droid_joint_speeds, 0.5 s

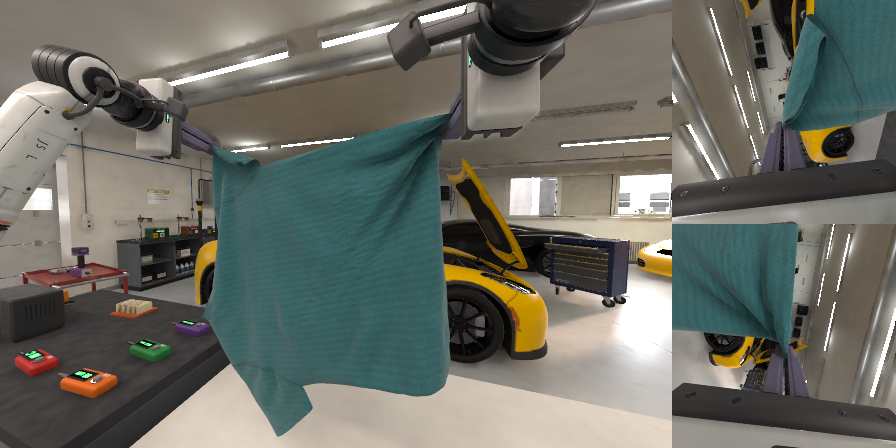R joints 152 15 -99 82 72 -64 -20, 551 7 711, 98 17 -8, 8 2 100, 4. L joints 132 59 -66 72 -122 74 107, 551 532 737, 96 27 -8, -8 -2 -100, 3. Torso joints 342. Base. Head 23 3. Camera 154 35 580, 92 39 -5, 39 -92 0

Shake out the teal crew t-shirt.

[0.01, -0.13, 0.12, -0.43, 0.15, -0.04, -0.35, 0.99, 0.19, -0.32, 0.03, -0.51, -0.04, 0.04, -0.24, 1.00, 0.000, 0.000, 0.000, 0.000, 0.00, 0.00]
